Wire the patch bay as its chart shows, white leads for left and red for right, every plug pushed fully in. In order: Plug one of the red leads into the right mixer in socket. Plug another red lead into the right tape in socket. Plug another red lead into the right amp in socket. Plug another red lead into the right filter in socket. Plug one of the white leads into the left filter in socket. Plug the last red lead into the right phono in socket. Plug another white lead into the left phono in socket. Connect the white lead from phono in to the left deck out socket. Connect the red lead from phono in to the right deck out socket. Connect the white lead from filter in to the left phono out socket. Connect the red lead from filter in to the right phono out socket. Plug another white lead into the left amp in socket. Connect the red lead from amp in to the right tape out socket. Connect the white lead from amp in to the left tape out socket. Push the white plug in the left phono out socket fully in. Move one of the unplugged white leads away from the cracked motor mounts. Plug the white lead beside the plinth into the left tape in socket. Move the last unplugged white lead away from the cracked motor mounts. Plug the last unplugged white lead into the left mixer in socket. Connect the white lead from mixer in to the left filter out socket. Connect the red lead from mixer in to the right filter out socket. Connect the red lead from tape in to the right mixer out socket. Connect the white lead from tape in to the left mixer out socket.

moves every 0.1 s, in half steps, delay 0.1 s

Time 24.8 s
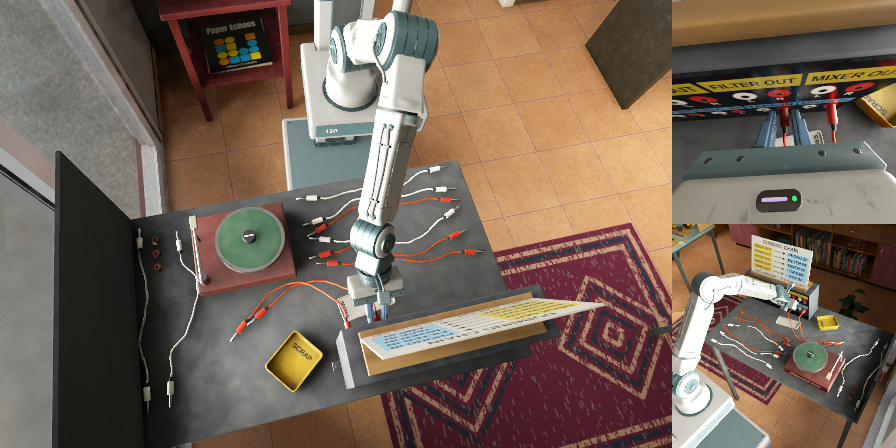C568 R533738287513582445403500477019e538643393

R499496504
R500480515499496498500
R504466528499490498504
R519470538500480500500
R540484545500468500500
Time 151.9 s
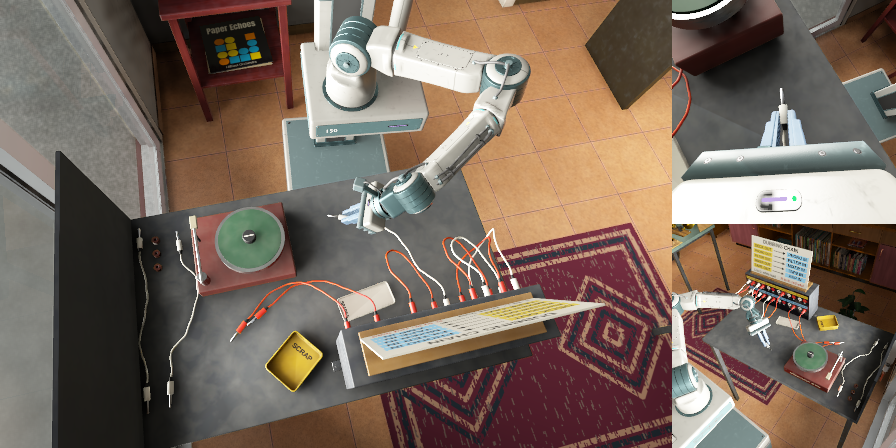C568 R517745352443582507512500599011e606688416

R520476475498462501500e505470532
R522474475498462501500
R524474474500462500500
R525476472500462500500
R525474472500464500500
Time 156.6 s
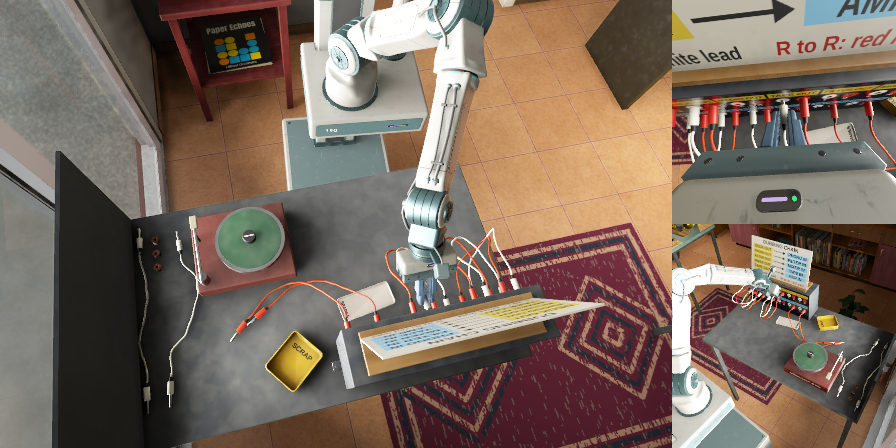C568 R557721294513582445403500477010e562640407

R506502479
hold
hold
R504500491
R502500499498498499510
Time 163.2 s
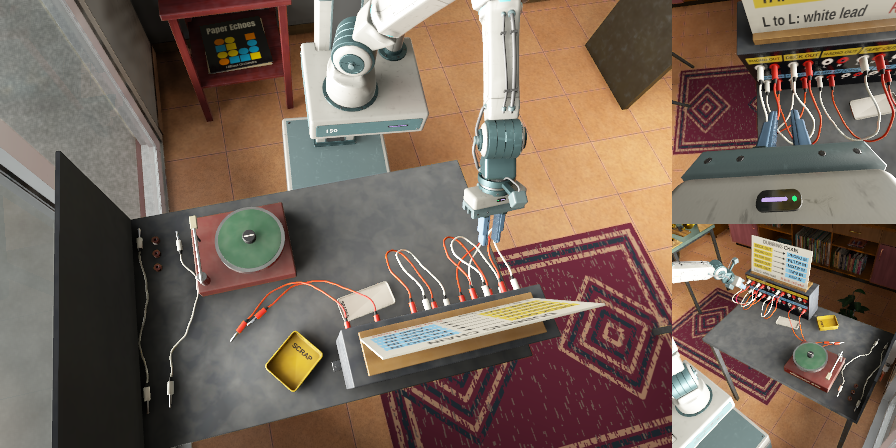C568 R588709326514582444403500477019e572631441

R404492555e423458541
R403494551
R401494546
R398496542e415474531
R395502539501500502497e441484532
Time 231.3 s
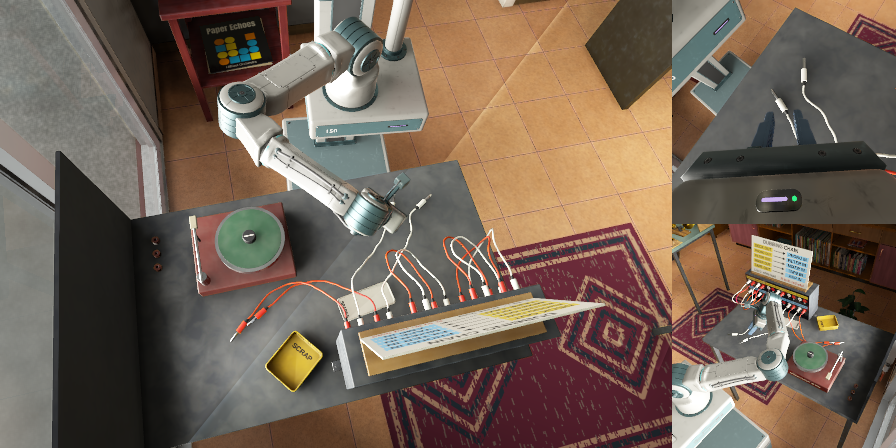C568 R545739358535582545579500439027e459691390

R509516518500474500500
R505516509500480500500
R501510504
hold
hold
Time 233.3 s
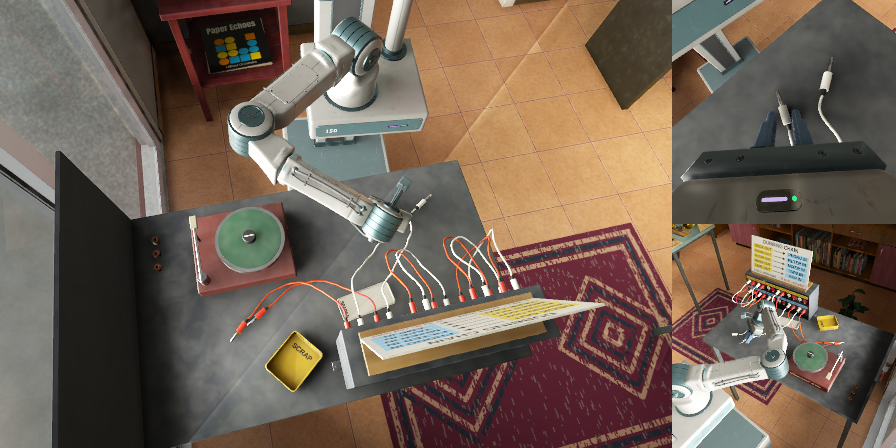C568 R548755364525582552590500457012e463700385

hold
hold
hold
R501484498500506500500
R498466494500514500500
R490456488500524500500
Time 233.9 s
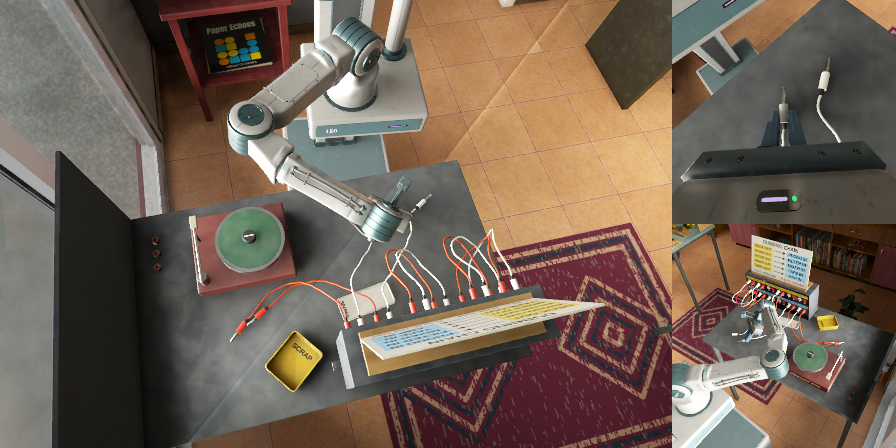C568 R548753363526582551589500454011e463699385

R483458478500532500500
R476458467500536500500
R474460460500538500500e475484528
R473460452500538500500
R474462447499538498500
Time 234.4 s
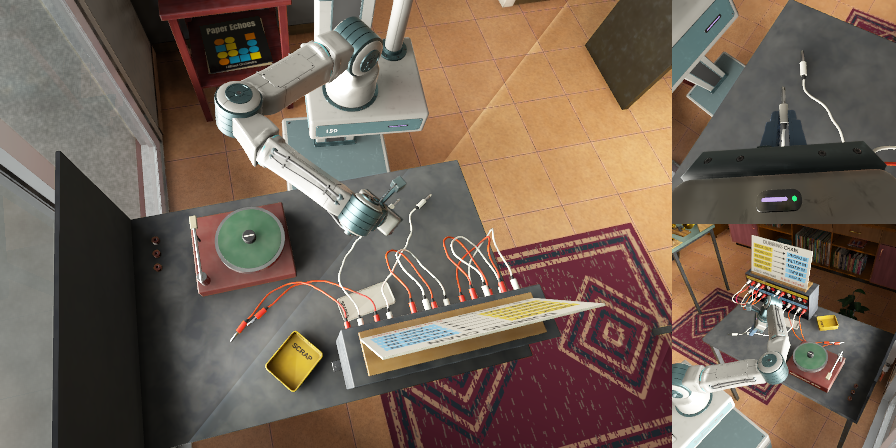C568 R543742356540582540571500429011e457692392

R477460444499538498500
R479460444502538499500
R483462441500536500500
R486464439500536500500
R489464443500538500500
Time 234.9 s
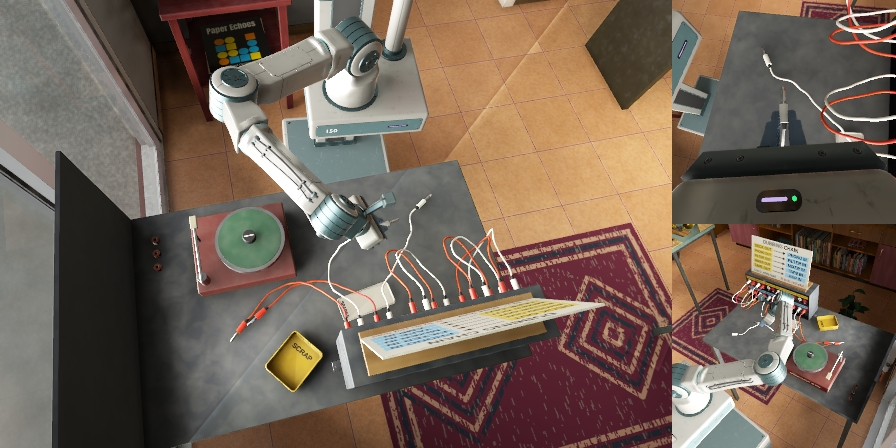C568 R537731340552582524543500410011e454686396

R492466444500538500500e504480505
R491470448500538500500e504480505
R494474450500536500500e504480505
R495476456500536500500
R498478457500538500500
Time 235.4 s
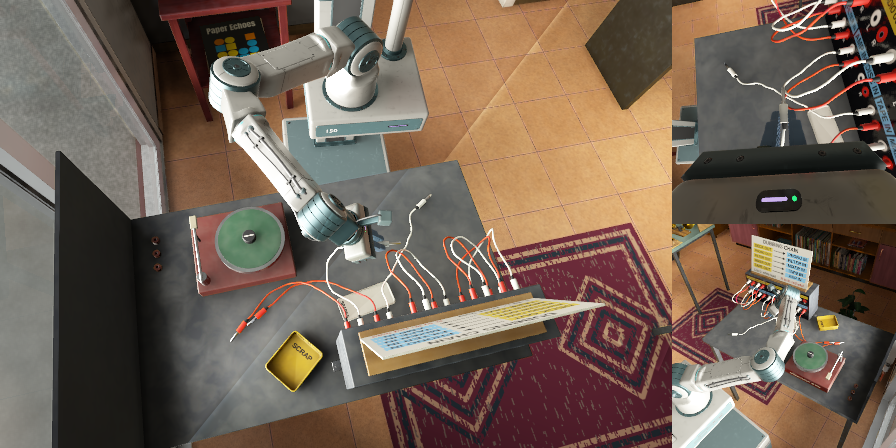C568 R535723326557582505509500400011e456680398

R497482461500538500500
R499484467498538501500
R500488471498538501500
R503490474499536498500
R503492476499536498500
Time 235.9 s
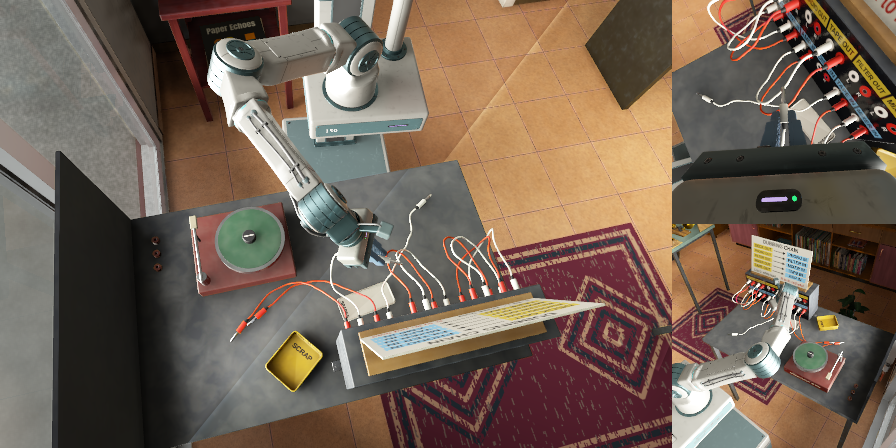C568 R534719317555582485474500403011e457671401

R502496479500538500500e511466516
R501496483500538500500
R503498482500538500500
R504498484500536500500
R506500486500536500500
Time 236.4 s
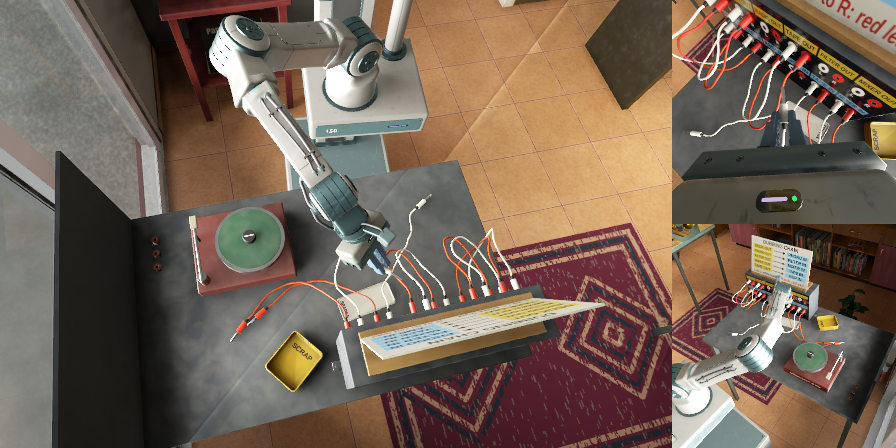C568 R535718311547582467443500418011e461661405

R504502486500538500500
R504504486500538500500
R505504488501536502500
R505504488502538501500e558450506
R507506488502538499500
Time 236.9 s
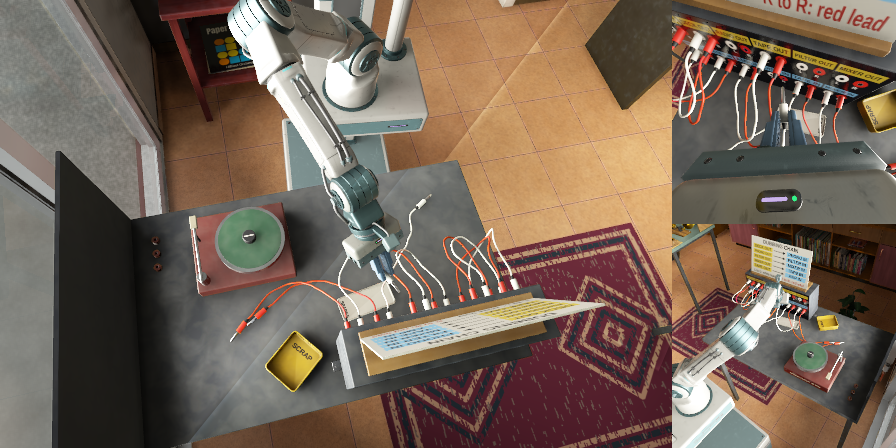C568 R536719308533582453418500442011e473647408

R506508486500538500500
R506508484500536500500
R506508479500534500500
R505510474500526500500
R507508473500516500500
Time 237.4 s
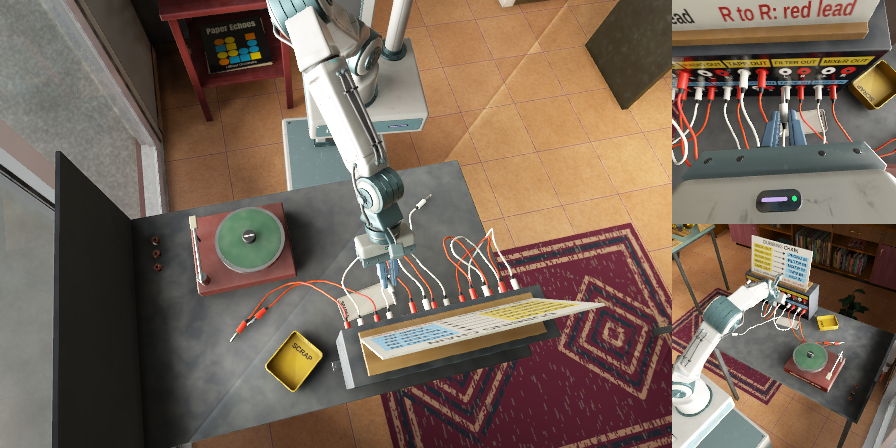C568 R537721303517582445404500472011e491637407

R503506482500508500500
hold
hold
R500498500
hold
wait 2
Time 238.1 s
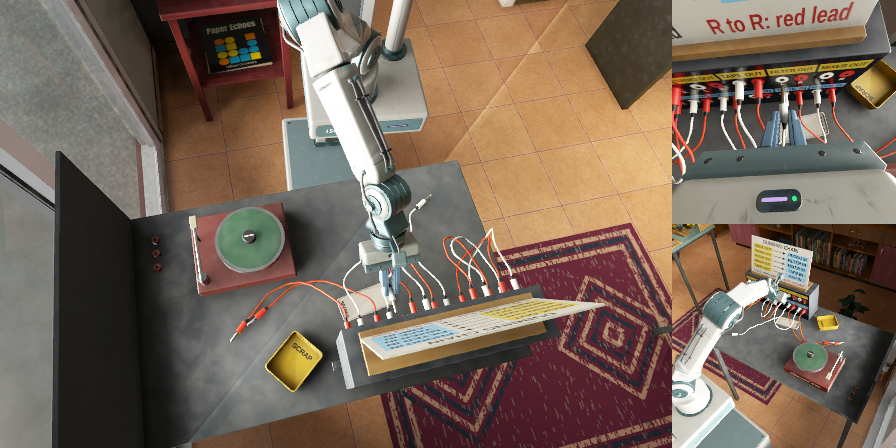C568 R538722300514582444403500477011e495637404

R503502489
R506504477
R507504473
R506502479
R503500489
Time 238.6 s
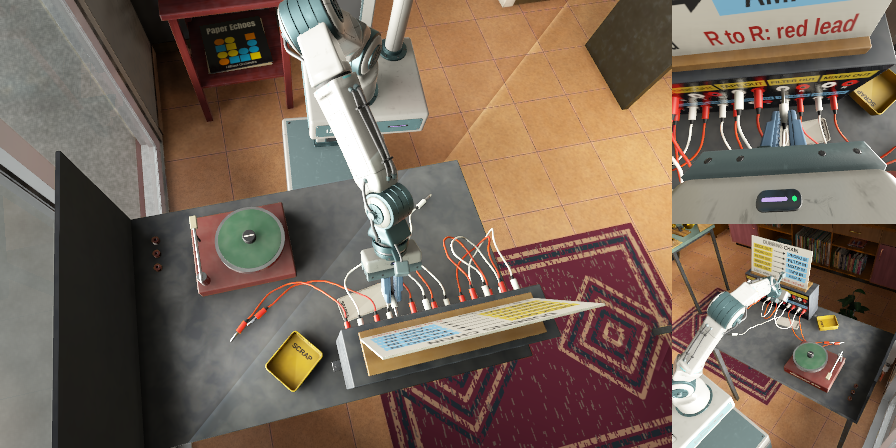C568 R539722295514582444403500477011e496639401

hold
hold
R504498491
R505498482
R507500475
R507500473
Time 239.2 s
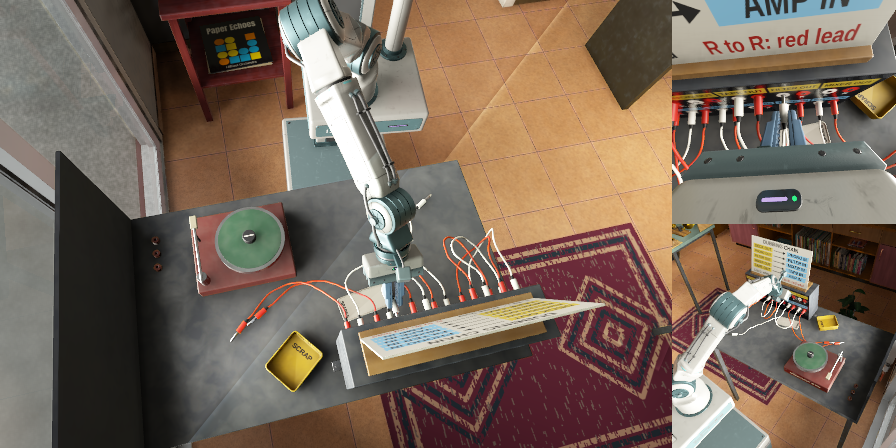C568 R540722293513582445403500477011e496641398

R508500471
R508500471
R508500477
hold
hold
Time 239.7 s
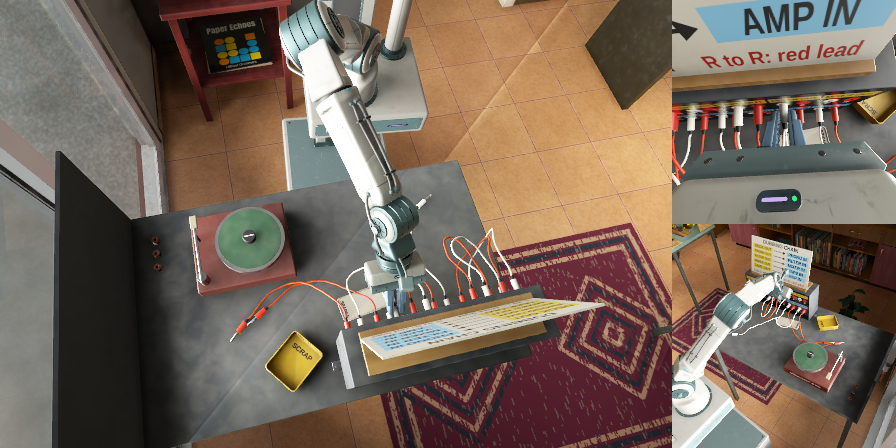C568 R540722290513583446403500477011e497644395

R503500491e497500503
R502500499493500498510e495494510
R501498502496500499508
hold
hold
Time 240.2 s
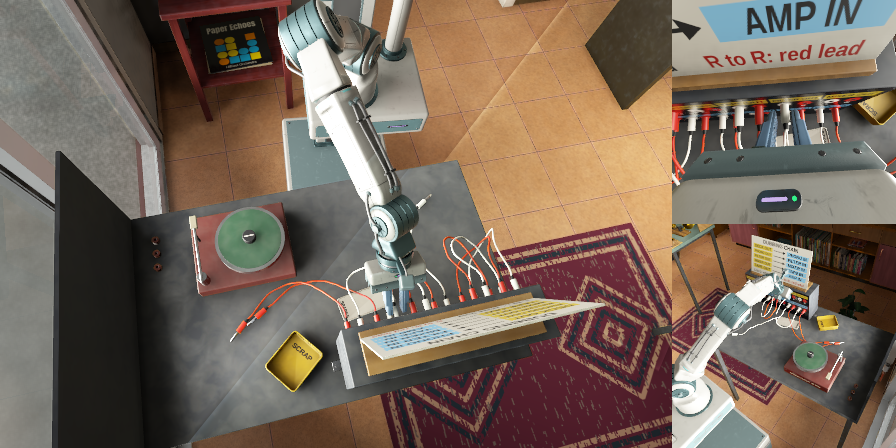C568 R541722290513582445403500476019e496643396

R499498502
R493482512498504501500
R481468522500510500512
R458472519500522500500
R437490506500532500500
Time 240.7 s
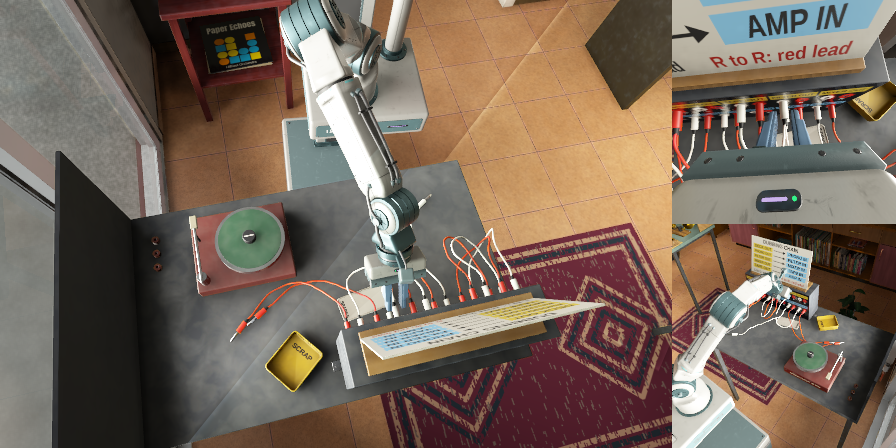C568 R539718292511582444402500480021e497640400

R424508495500536500500
R416518489500536500500
R411524487500538500500e502504491
R415526487500538500500
R416528489500538500500
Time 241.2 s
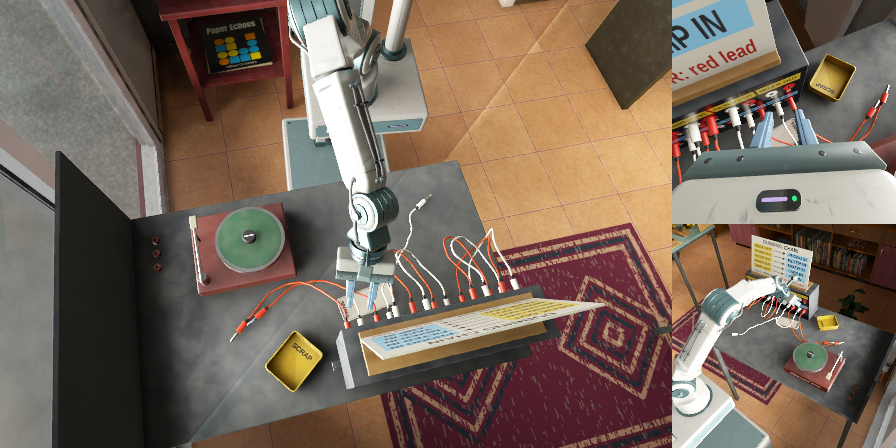C568 R519720292493582443401500512031e499637402

R416528491500538500500
R418528491500538500500
R418528491500538500500
R419528493500538500500
R417528493500538500500e490528474
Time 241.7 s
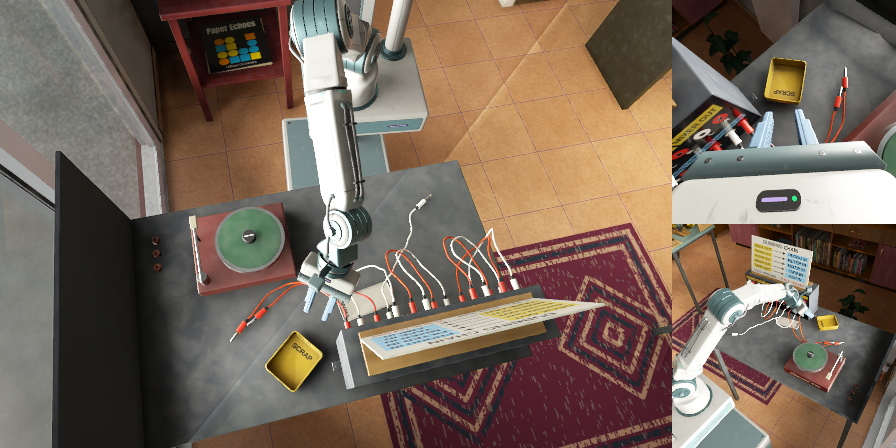C568 R496728289474582449411500545031e500640397

R417528493500538500500
R414528492500538500500
R416526491500536500500
R414526492501536502500
R416526491501538502500
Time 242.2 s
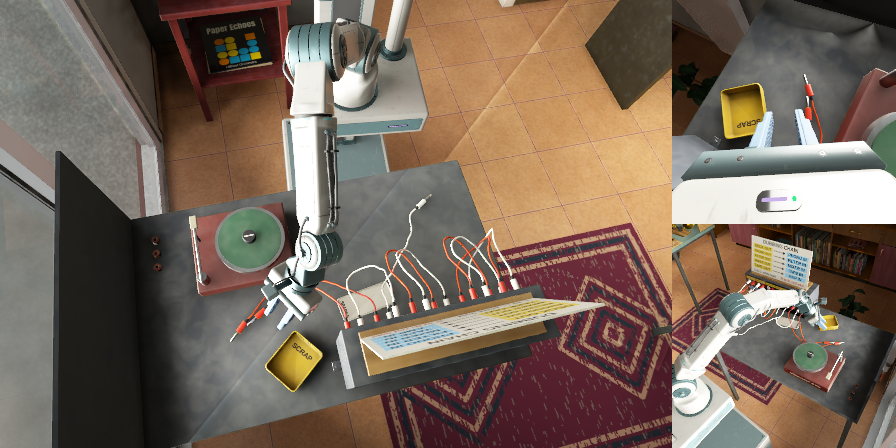C568 R474735287459582460432501573031e498649390

R427528492500536500500
R448528494500528500500
R470526498500518500500
R489516499500508500500
hold
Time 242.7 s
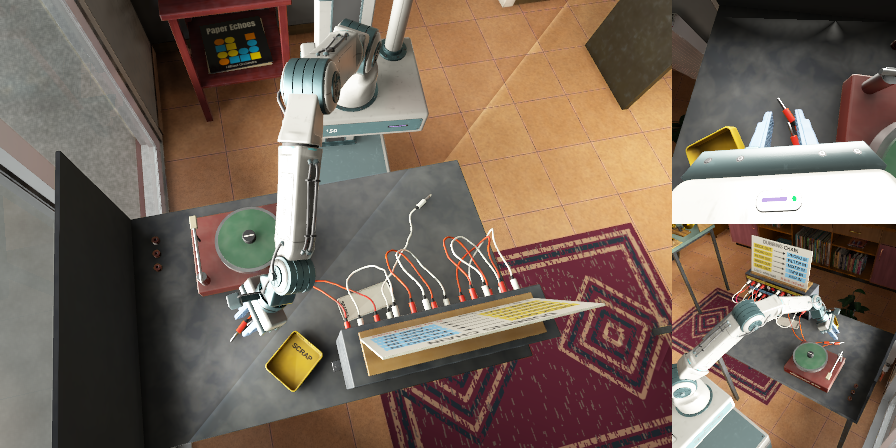C568 R457742286449582474455500589031e496660382

hold
hold
hold
R497506497500492500469
R492514494500484500500e481502506
R490524493500476500500e473504508
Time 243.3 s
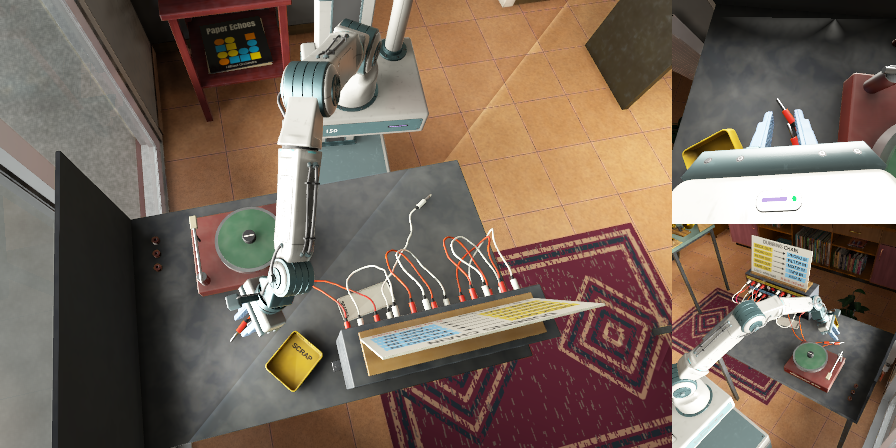C568 R457743285449582473453500588016e496661382

R491530490500472500500e473506508
R494530493500480500500
R495526497500490500500
R498514501
hold
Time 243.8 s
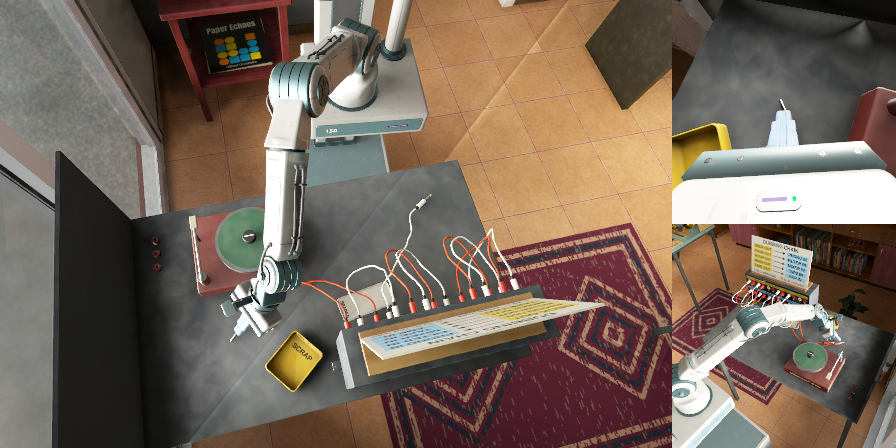C568 R455750284455582465438500579000e490663382

R495500506
R491500511
R486500517
R488500516
R488500516
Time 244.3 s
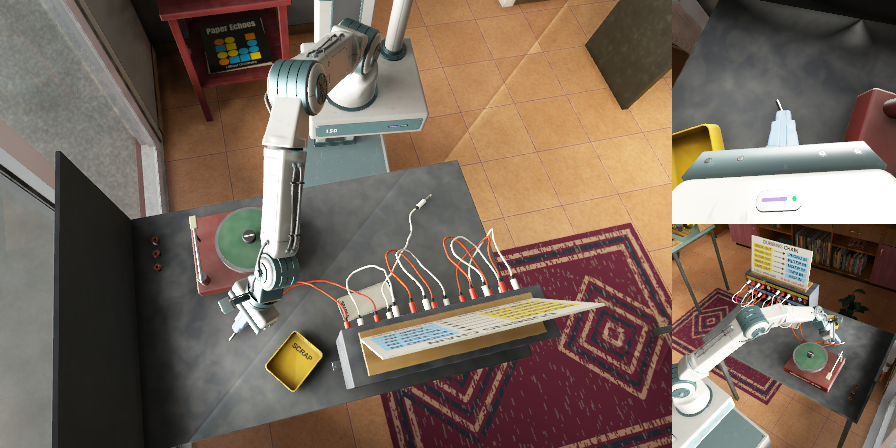C568 R453751286455582465438500579000e489661384

R489498514
R495488510
R503474503500500500523
R515470502
R520474503
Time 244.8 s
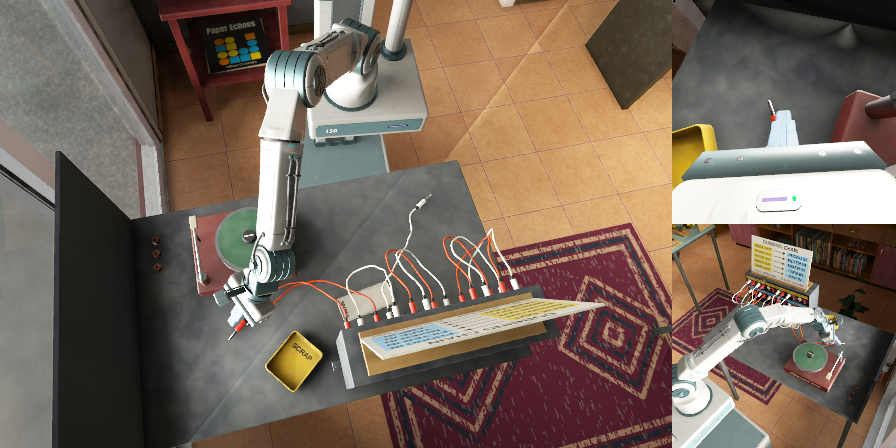C568 R451748289455582465438500579000e489658386

R515486502
hold
R500500500
hold
hold
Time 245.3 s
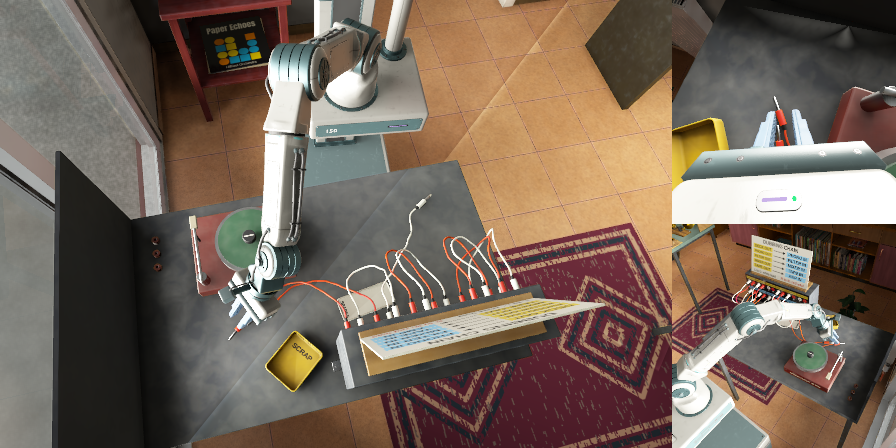C568 R454745289455582465438500579023e490656387

R501504496498492501477
R503510489498482501500
R504514484500474500500
R505520482500472500500
R504522486500480500500
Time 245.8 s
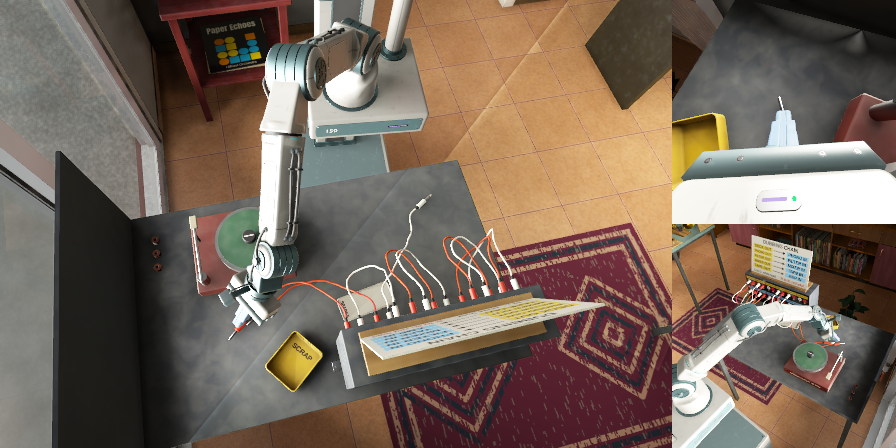C568 R455747287459582460430500571000e488657387

R504522493500490500500
R503514497
R500506500
R493500506e489500505
R486500510
